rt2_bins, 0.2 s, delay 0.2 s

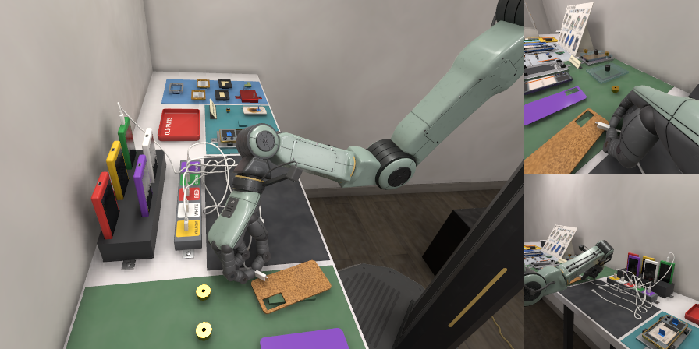R 298 540 11, -50 2 -86, 16 98 -7, 0, tips 22 45 129, 25 63 131, 8 54 77, -14 51 68. Base. Camera 108 832 532, 44 -66 -61, -79 -61 9

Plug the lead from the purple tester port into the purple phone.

0 144 132 160 116 94 120 255 129 131 126 129 126 127 128 128 128 128 129 127 128 128 128
